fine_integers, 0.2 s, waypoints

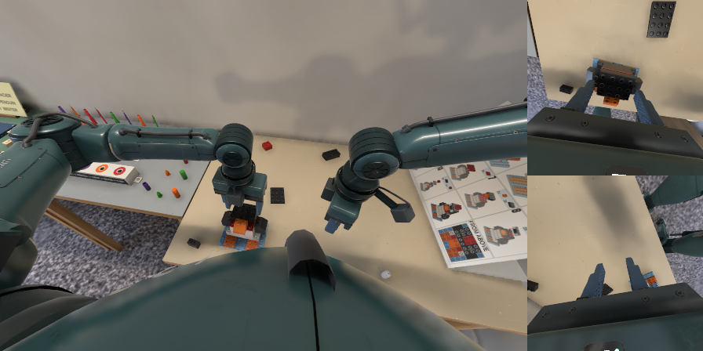R 342 -109 151, 1 0 -100, -94 33 0, 39. L 357 109 121, 1 0 -100, -5 -100 0, 71. Base. Head 10 50. Camera 105 13 561, 63 11 -76, 17 -99 0
34208,-10910,15084,-18140,25598,-46,3860,35736,10903,12122,-31357,828,-83,7060,0,0,0,1720,8710

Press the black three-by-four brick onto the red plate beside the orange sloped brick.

34210,-10907,15055,-18142,25602,-44,3860,35731,10840,12286,-31348,829,-50,7060,-8,2,1,1714,8708
